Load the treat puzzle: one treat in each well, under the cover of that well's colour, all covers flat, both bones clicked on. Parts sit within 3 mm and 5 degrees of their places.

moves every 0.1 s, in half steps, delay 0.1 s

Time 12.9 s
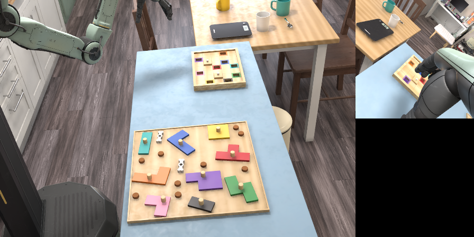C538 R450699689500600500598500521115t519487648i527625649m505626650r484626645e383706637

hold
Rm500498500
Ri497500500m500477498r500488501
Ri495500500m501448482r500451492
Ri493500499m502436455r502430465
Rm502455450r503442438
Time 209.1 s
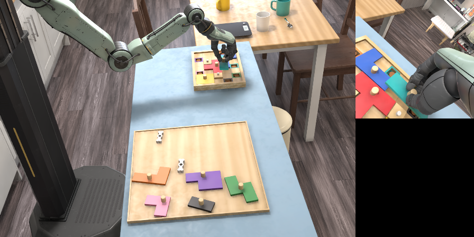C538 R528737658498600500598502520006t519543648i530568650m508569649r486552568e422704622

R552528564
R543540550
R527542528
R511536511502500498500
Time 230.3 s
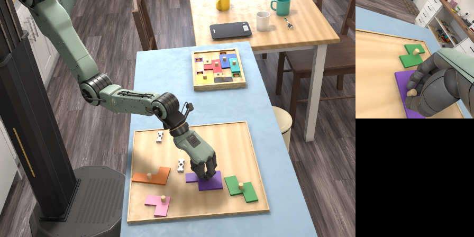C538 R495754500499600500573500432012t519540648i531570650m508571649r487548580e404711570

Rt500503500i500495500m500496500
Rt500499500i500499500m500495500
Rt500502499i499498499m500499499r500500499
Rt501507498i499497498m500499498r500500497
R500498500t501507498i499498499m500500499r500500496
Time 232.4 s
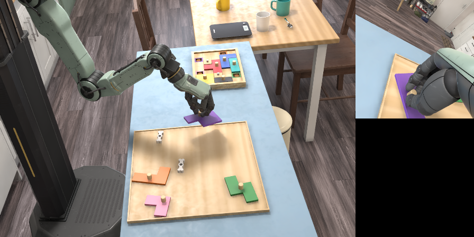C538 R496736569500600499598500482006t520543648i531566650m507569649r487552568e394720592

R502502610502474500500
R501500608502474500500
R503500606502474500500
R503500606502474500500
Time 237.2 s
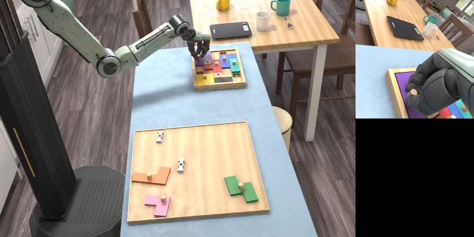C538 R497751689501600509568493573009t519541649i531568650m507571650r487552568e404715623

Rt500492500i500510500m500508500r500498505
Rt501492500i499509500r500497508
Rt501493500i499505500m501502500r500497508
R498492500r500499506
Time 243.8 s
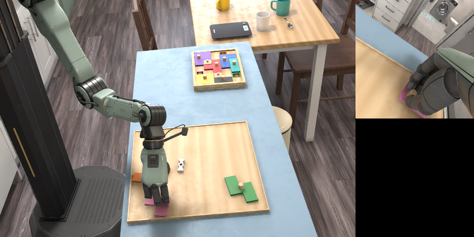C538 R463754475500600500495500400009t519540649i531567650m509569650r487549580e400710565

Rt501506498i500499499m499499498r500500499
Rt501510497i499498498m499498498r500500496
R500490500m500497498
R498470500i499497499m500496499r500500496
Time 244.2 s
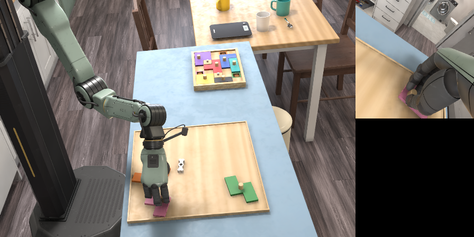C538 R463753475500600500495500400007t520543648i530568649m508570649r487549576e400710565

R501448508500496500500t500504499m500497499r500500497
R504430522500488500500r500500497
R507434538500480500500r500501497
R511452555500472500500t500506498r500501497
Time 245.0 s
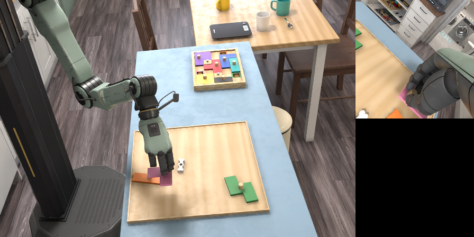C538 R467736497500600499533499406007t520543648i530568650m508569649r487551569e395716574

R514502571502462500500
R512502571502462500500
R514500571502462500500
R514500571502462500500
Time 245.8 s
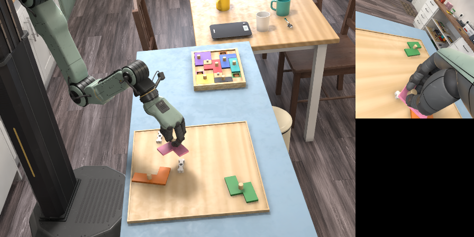C538 R473736527500600499577500437007t520543648i530568650m508569649r487551568e386721586

R514502571502462500500
R514500569502464500500
R514500569502464500500
R514500571500462500500
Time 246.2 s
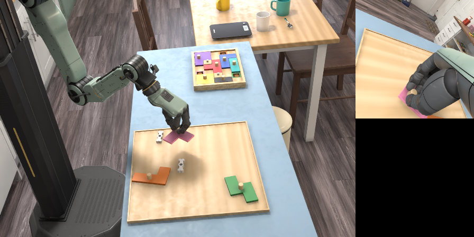C538 R476736542500600499592500461007t520543648i530568650m508569649r487551568e384723589

R514502571502462500500
R514502571502464500500
R514500571502464500500
R514500571502462500500
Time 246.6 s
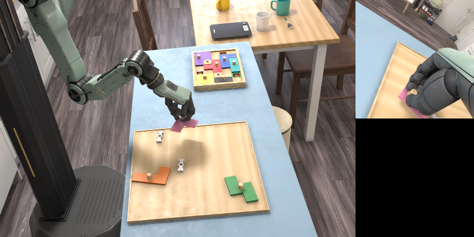C538 R479736558500600499599500489007t520543648i530568650m508569649r487551568e383723591

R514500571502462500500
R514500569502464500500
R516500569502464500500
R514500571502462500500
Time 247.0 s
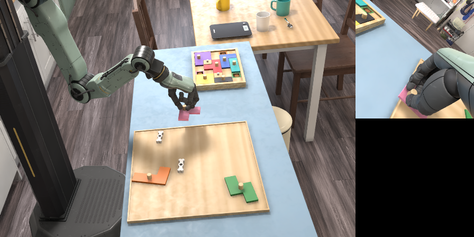C538 R482736574500600499598500518007t520543648i530568650m508569649r487551568e385723593

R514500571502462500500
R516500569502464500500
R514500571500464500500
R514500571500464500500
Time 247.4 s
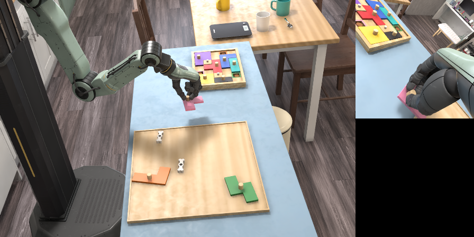C538 R485736590500600499589500545006t520543648i530568650m508569649r487551568e389722594

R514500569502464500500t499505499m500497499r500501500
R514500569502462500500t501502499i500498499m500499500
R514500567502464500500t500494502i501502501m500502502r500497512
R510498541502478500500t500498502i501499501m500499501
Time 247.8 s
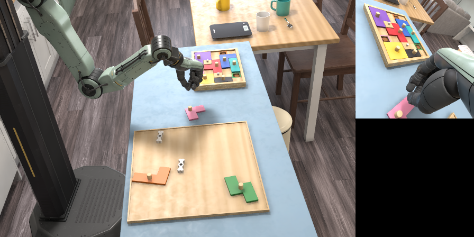C538 R488736607500600499571500570001t520546647i530566649m508567649r487549574e395720596

R503500514m500497501
Rt500503501i500496501
R500500498500500500500t500500501i500501500m500502500
R500500498500504500500t500495500i500507500m500507500
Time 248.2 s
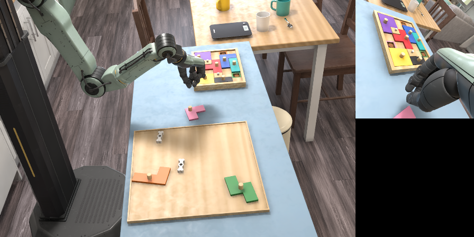C538 R488736608500600500571500571000t519547649i531563650m508564649r487548579e396720596

R500502496500510500500t500491500i500511500m500510501
R497506492500520500500t500490499i500511500m500510500
R495508488500528500500t500493500m500506500
R495508486500532500500
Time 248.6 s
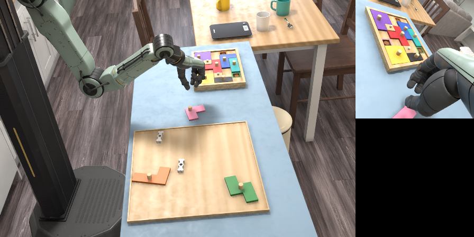C538 R488737606500600500580500560020t519537648i531575650m508576650r487548579e393721597

R497510484500534500500
R497512484500536500500
R497510484500536500500
R497510484500534498500
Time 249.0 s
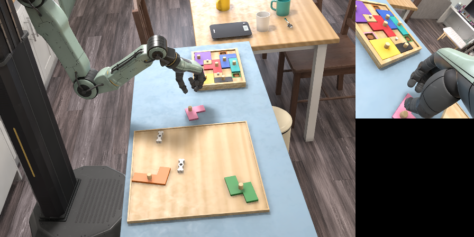C538 R487739602500600500593500536022t519535649i531576650m508576650r487548579e387723599

R497510484498536498500
R495510486498536500500
R495510486500534500500
R497514484500534500500
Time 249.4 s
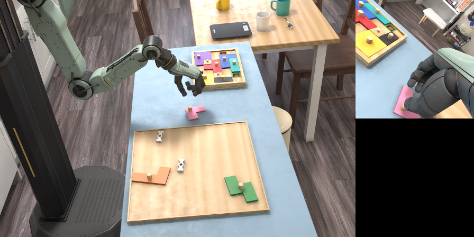C538 R486742599500600500600500509022t519535649i531576650m508576650r487548579e381724601

R497514484500534500500
R497518488500532500500
R497522488498528500500
R497528490498522500500
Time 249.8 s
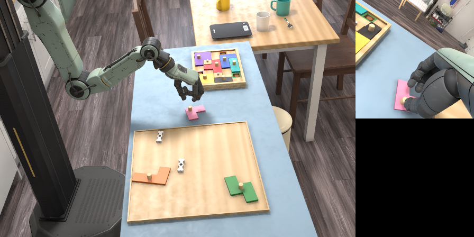C538 R486746596500600500599500484022t519535649i531576650m508576650r487548579e378725602

R499530494500514500500
R500522498500506500500
hold
hold
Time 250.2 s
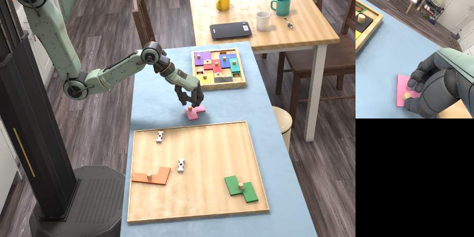C538 R486750595500600500597500478022t519535649i531576650m508576650r487548579e376725602

R498512500
R498524500
R498524500
R500520500
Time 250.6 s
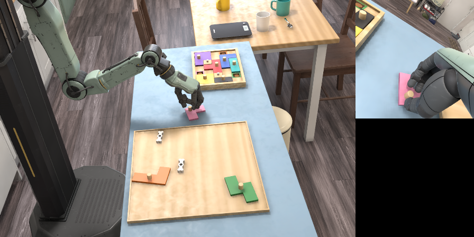C538 R485754595500600500598500478022t519535649i531576650m508576650r487548579e374725602

R500514500
hold
hold
hold
R500498500498500500500t500505500i500497500m500497500
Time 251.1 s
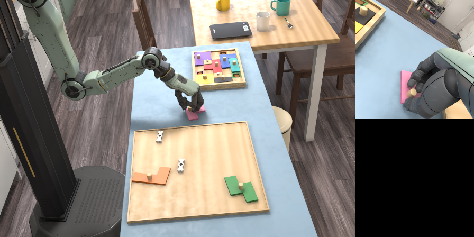C538 R485756595500600500598500478022t519535649i531576650m508576650r487548579e373725602

Rt500506500i500496500m500495500
Rt500506500i500496500
Rt500505500i500495500m500495500
Rt500505500i500495500m500495500
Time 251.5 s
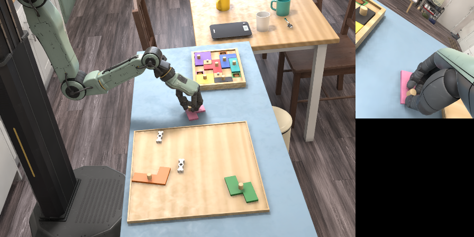C538 R485756595500600499598500478009t519542649i531571650m508570650r487548579e373725602

Rt500505500i500495500m500495500
Rt500503499i500499500m500499500
Rt501507497i499498498m500499498r500500498
Rt501510496i499497498m500497497r500500496
Ri499496498
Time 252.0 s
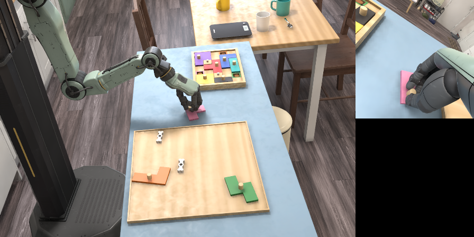C538 R485756595500600499598500478007t520544649i531570650m508570650r487548578e373725602

R500490500i499495499r500500496
R500474500r500500497
R500452504500498500500r500500497
R503432512500494500500t500507498r500501497
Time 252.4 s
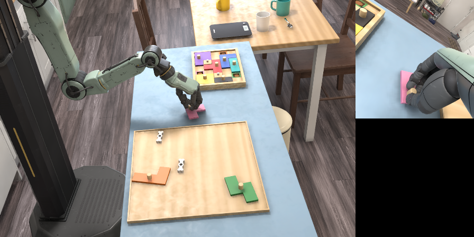C538 R485750595500600499598500478006t520545648i531571650m508569649r487548573e375725602

R506428524500484500500
R510440541500474500500r500501497
R511460551500468500500
R511478555500466502500t501508498r500501497
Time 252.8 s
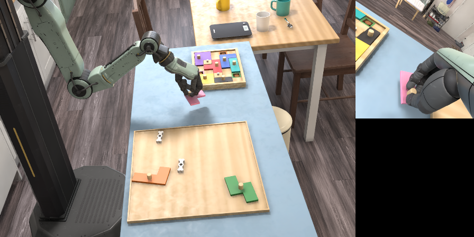C538 R487738602501600499600499493006t519544648i531570650m508569649r487550570e382724603

R513490557502466502500
R513496557502466500500
R511500555502464500500i499495498r500501499
R511500557502464500500
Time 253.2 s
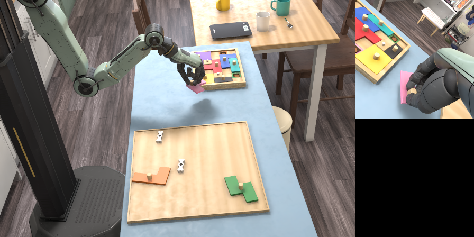C538 R489736615500600499598500519006t519545648i531570650m508569649r487551568e388723604

R511500557500466500500
R511500557500466500500
R511500557502464500500
R513498555502464500500
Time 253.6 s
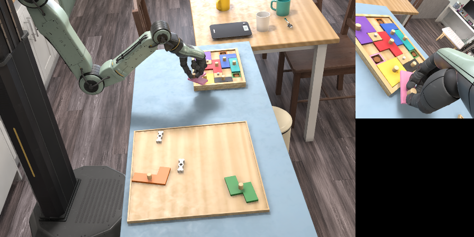C538 R491736628500600499589500545006t519545648i531570650m508569649r487551567e393721605

R513500555502466500500
R513500557502466500500
R511500557502466500500
R511500557502466500500
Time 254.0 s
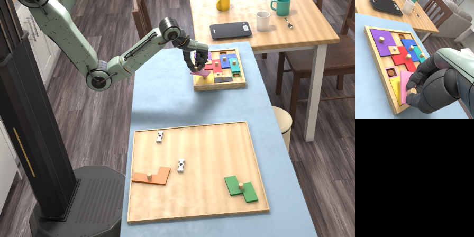C538 R494736641500600499573500568006t519545648i531570650m508569649r487551567e401718608

R511504553500466500500
R511508551500466500500
R510520549502470500500
R510536545502474500500
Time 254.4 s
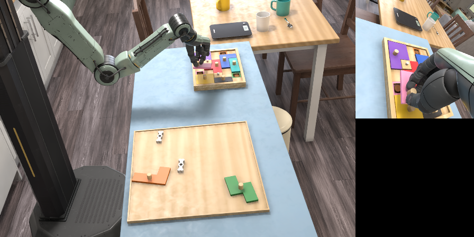C538 R497737653500600499553500585006t519545648i531570650m508569649r487551567e408714612

R505542532502480500500
R503538516502490500500
R500528504
R498512500
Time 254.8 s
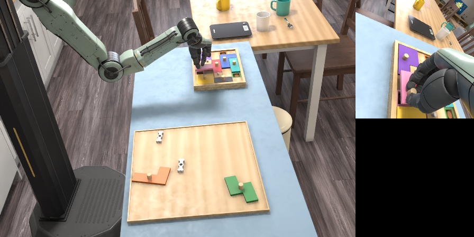C538 R498746659500600500542500591006t519545648i531570650m508569649r487551567e409714613

hold
hold
hold
R502500500
R502500498500502502500
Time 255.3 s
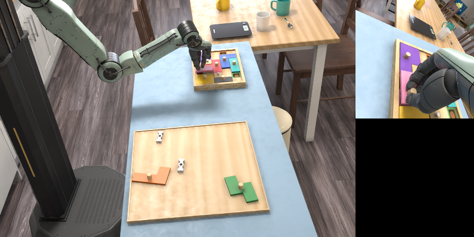C538 R498747659500600500542500591006t519545648i531570650m508569649r487551567e409714613

R502500496500504504500
R502500496503504506500
R502502498
R500508498500500502500
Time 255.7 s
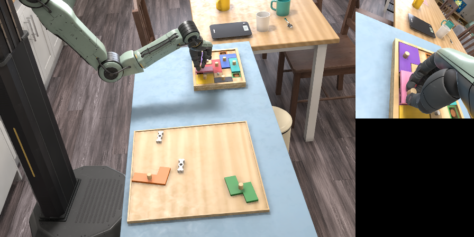C538 R498747658497600501544500590006t519545648i531570650m508569649r487551567e410713612

R500510498
R500510500
R500510500
R500512500
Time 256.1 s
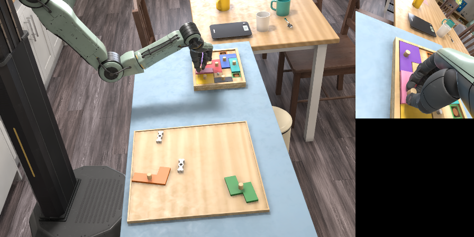C538 R498749658496600501544501590006t519545648i531570650m508569649r487551567e410714612

hold
hold
hold
Rt502507498m500497500
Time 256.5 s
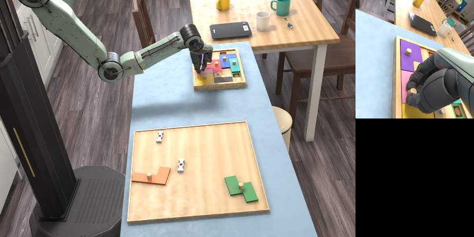C538 R498750658496600501544501590006t519544649i531570650m508569649r487551567e409714612

Rt501503499i500498499m500499500
Rt500499500i500501500m500500499
Rm500501499
Ri500501500m500501500
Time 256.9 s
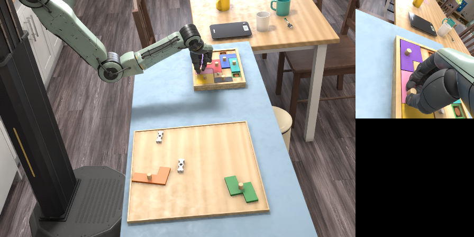C538 R498750658496600501544501590009t520543649i531571650m508570649r487551567e409714612

Rt500499500i500501500m500502500
Rt500498500i500502500m500503500
Rt500493500i500506500m500507500r500499502
Rm500505501r500498506
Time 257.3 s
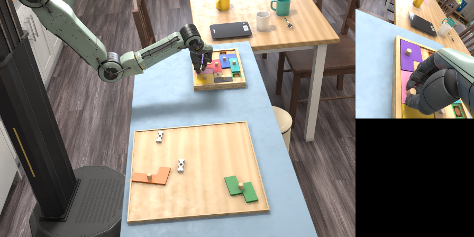C538 R498750658496600501544501590015t519540649i531574650m508574649r487551567e409714612

Ri499502500r500499506
Rr500499507
R500486498r500499506
R500468496500502500500r500499505
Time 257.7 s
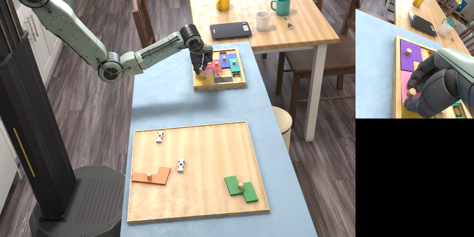C538 R498749658496600501544501590022t519536649i530576650m508577650r487549576e410714612

R502456476500506498500r500499503
R506452449498508496500r500500502
R510462425498512496500
R512478411498514496500
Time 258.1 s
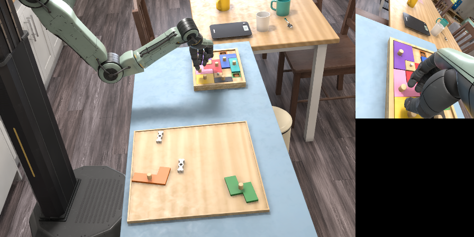C538 R499740648499600500550500586022t519536649i530576650m508577650r487549579e410714609

R514490402495514494500
R515496400494516495500
R513500400494518495500
R513500398494516495500
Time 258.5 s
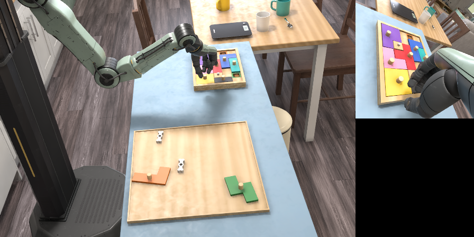C538 R503738625503600497561500579022t519536649i530576650m508577650r487549580e408715602

R513500398494516495500
R515500398494516495500
R513500400494516495500
R513500400494518495500
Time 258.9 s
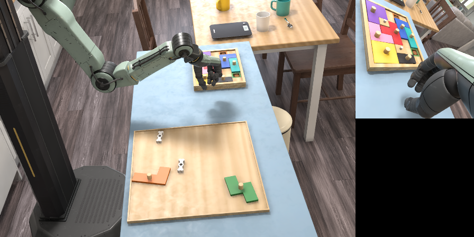C538 R506738602507599493570500571022t519536649i530576650m508577650r487549580e407715595

R513500400494518495500
R515500400494516495500
R515500400492516495500
R515500400492516495500
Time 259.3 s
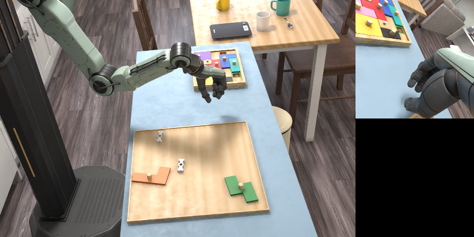C538 R510738580510599487579500562022t519536649i530576650m508577650r487549580e408714588

R513500400494516495500
R513500400492518495500
R515498400492516495500
R515500400492516495500
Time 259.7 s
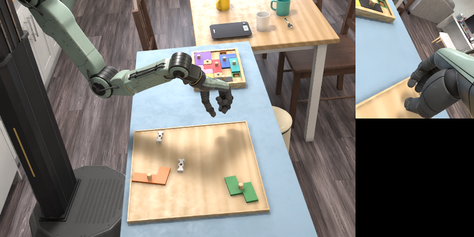C538 R513738557511598481586500551022t519536649i530576650m508577650r487549580e410711581

R515500400492518497500
R513500400492518497500
R515498400492516495500
R515500400492516497500
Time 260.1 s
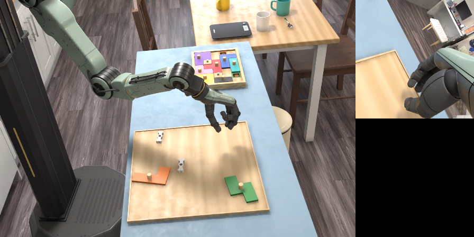C538 R517738534511596475592500539022t519536649i530576650m508577650r487549580e413707573

R515500400492516497500
R515500400490516497500
R516498402490516497500
R516500402492518497500
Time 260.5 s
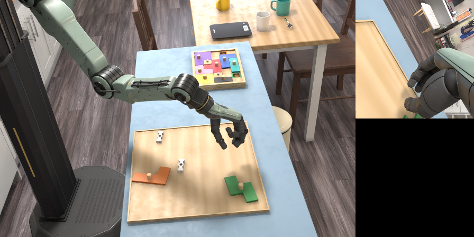C538 R520738511509594468596501528022t519536649i530576650m508577650r487549580e418699564

R516506406492516497500
R514510410492514497500
R513522423492514497500
R512534435492512497500
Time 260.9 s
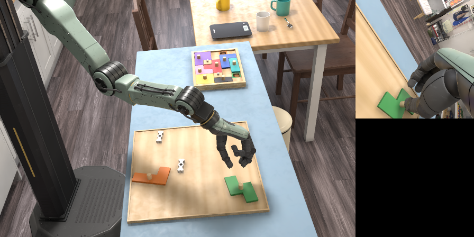C538 R524741491506592462599500516022t519536649i530576650m508577650r487549580e423690555

R508536457494506499500
R504532480
R502522496498502498500
hold
